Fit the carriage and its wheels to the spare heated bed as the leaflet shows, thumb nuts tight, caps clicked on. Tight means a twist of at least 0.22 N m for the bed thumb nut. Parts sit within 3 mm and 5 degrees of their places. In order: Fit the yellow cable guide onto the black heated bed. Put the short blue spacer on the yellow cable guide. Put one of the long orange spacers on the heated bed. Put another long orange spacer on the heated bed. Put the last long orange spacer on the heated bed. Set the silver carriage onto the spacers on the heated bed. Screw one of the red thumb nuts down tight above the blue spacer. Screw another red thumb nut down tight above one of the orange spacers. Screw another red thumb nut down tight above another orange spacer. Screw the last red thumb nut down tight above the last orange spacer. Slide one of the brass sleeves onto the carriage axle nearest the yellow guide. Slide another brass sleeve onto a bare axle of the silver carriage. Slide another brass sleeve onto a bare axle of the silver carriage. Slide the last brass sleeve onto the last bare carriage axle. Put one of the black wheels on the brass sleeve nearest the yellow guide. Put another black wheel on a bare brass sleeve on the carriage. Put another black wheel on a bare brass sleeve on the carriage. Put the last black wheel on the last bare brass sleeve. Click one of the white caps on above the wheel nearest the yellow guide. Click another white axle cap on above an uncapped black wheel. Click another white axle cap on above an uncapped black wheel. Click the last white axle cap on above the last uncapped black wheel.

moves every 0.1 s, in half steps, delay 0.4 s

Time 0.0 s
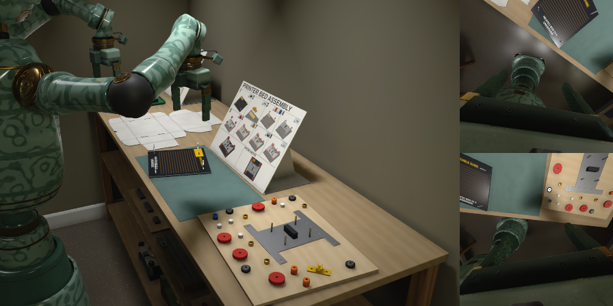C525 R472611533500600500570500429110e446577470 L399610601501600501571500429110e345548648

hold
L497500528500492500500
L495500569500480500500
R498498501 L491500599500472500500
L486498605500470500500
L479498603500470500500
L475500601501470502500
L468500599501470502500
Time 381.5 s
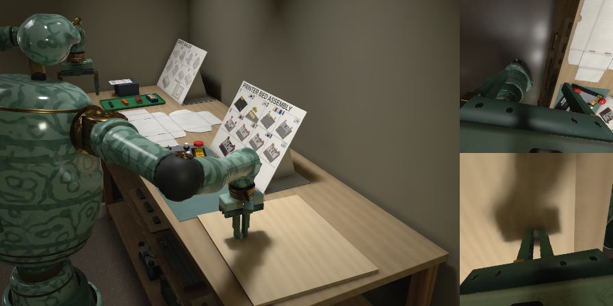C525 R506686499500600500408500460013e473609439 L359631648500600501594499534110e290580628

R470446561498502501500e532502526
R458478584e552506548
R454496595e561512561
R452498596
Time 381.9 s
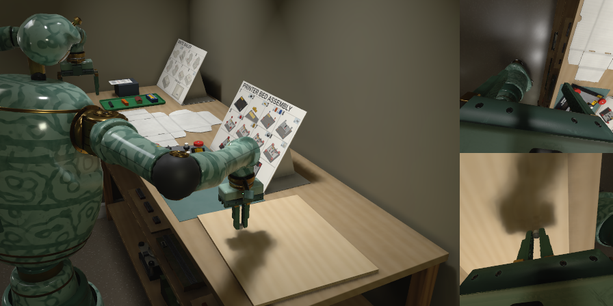C525 R505674501500600501408501461013e472608438 L359631648500600501594499534110e290580628

R452498596
R451498595
R454498595
R454498595
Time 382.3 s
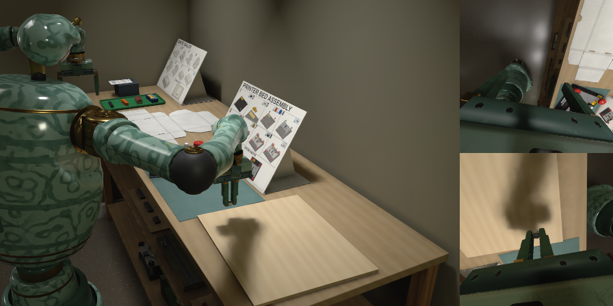C525 R496670520500600500408500461013e484609451 L359631648500600501594500534110e290580628

R452500596
R452500596502502499500e529506614
R454498595e521502610
R454496595
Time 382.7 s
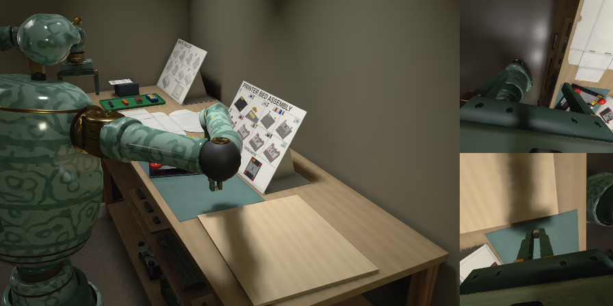C525 R486670540500600499408500461013e496612472 L359631648500600501594500534110e290580628

R454498595501500502500
R454498595
R454500595
R452498596
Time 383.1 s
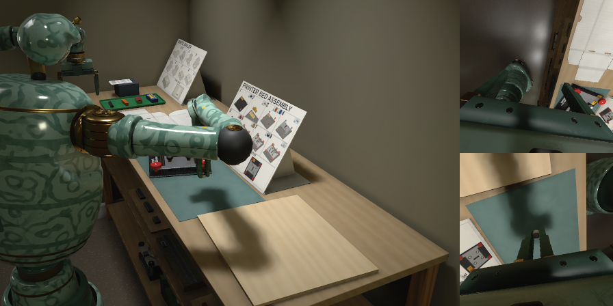C525 R476670561500600499407500462013e500613497 L359631648500600501594500534110e290580628

R454498598503502500500
R455498597
R455498597
R454498595
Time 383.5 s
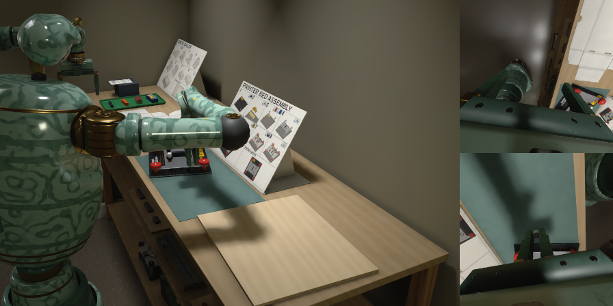C525 R466670582500600499407499462013e497614521 L359631648500600501594499534110e290580628

R454500595
R455500597
R459500591
R462502583502502499500
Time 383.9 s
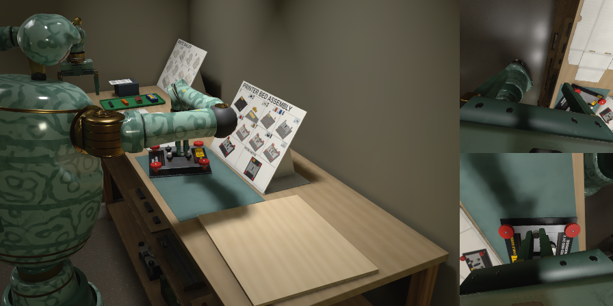C525 R455669603499600499407499463013e487614542 L359631648500600501594500534110e290580628

R471510563
R482516541
R495514519
R502504506
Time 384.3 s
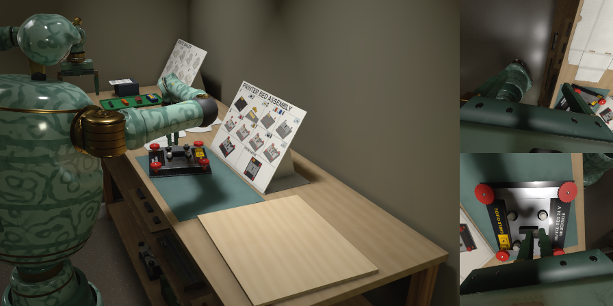C525 R445670623499600499407499463013e472614559 L359631648500600501594500534110e290580628

hold
hold
hold
hold
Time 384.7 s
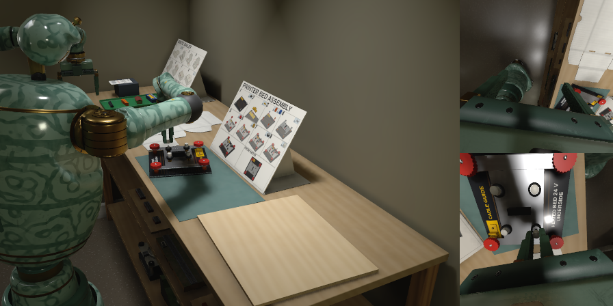C525 R442672631500600500407500464013e466615563 L359631648500600501594499534110e290580628

hold
R499506498
R499512498
R500510500
R500508500
R499510498
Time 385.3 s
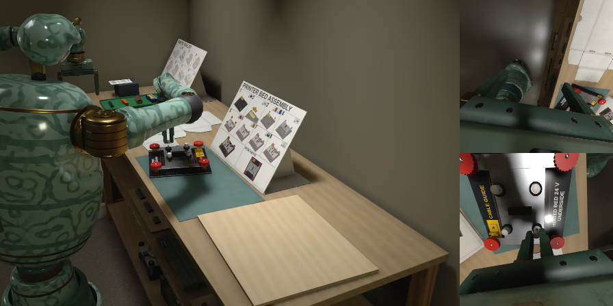C525 R442673631500600500407500464013e467615563 L359631648500600501594499534110e290580628

R499514498
R500510500
hold
hold
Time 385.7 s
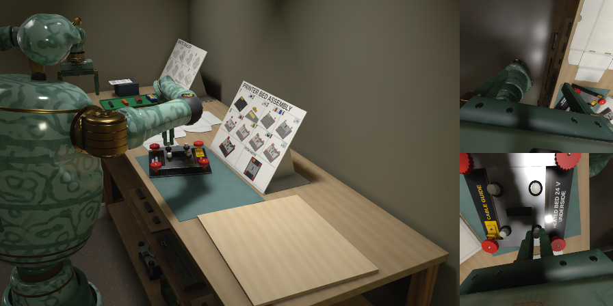C525 R442675631500600500407500464013e466616563 L359631648500600501594499534110e290580628

R502506499
R502508499
R502510499
R502514499
R502512499500500500500
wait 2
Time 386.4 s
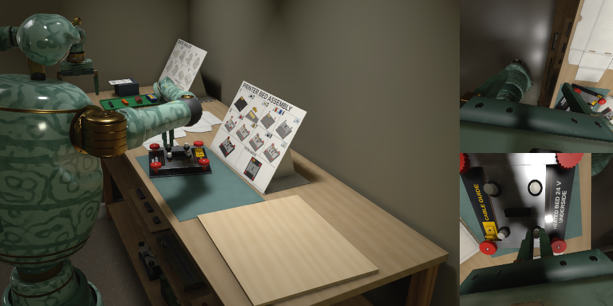C525 R442677631500600500407500464013e466617563 L359631648500600501594499534110e290580628

R502504499
R502496499
R502494499
hold
hold
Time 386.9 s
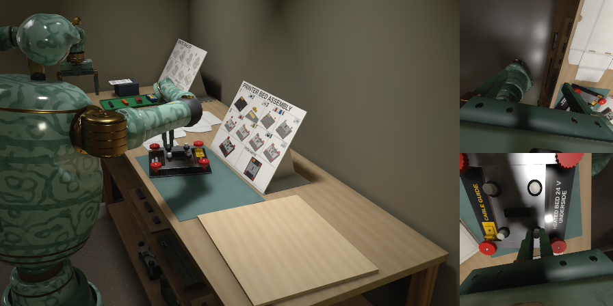C525 R442677631500600500407500464013e466617563 L359631647500600501594499534110e290580628

R502496499
R502498499500500500513
hold
R502500499
hold
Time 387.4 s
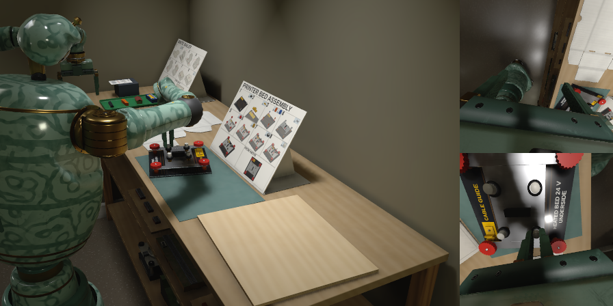C525 R442677631500600500407500464013e466617563 L359631648500600501594499534110e290580628

hold
hold
hold
R499476498
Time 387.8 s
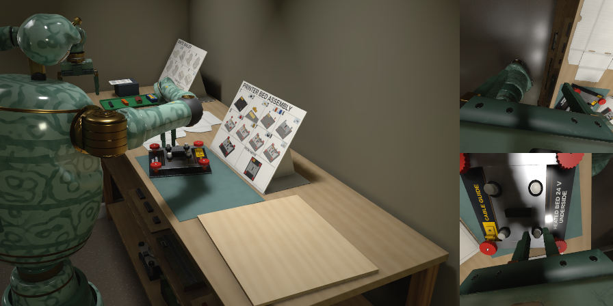C525 R442677631500600500407500464026e467617563 L359631648500600501594499534110e290580628

R499452498500500500540
R500426500500500500540
R500412497500500500540
R500404497500500500540e497448500
R502402496500500500533
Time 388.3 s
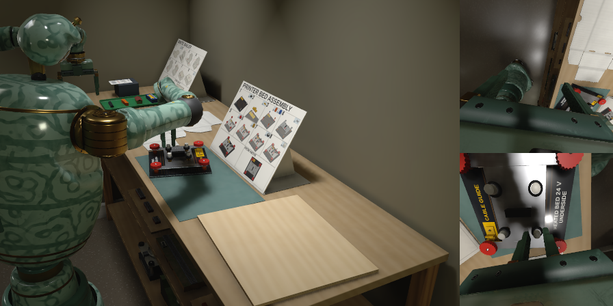C525 R442673631500600500407500464026e467614563 L359631648500600501594500534110e290580628

R510408487
R524418472
R538448455
R548480445
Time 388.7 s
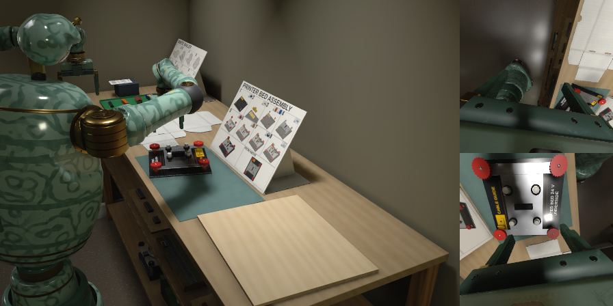C525 R442654631500600500407500464110e467603562 L359631648500600501594499534110e290579628

R545496450
R532500463
R515500480
hold
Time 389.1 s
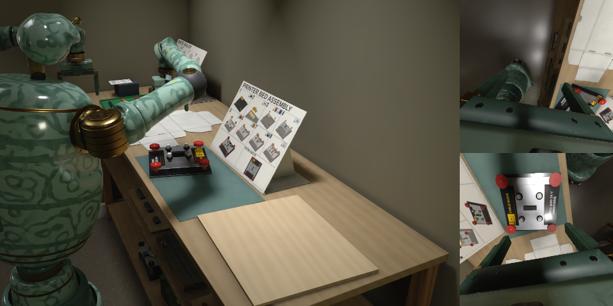C525 R447641625500600501407500464110e471596557 L359631648500600501594499534110e290579628

hold
hold
hold
hold
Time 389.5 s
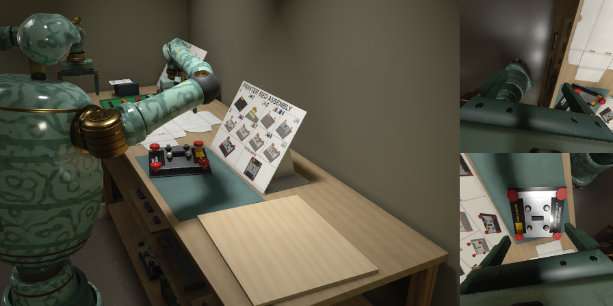C525 R454640617499600501407500464110e479595550 L359631648500600501594499534110e290579628

hold
hold
hold
hold
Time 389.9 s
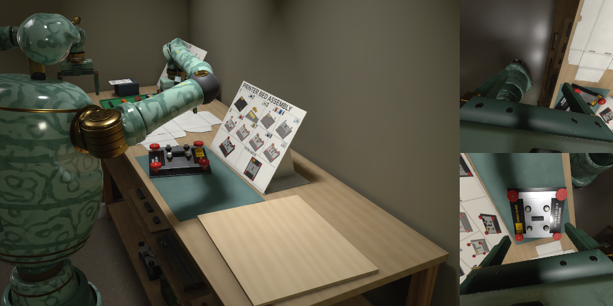C525 R454640617499600500407500464110e479595550 L359631648500600501594499534110e290579628

hold
hold
hold
hold
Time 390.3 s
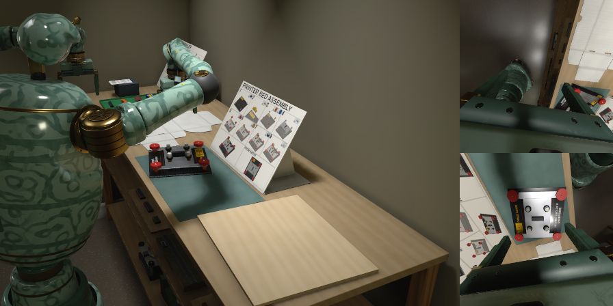C525 R454640617499600500407500464110e479595550 L359631648500600501594499534110e290579628

done
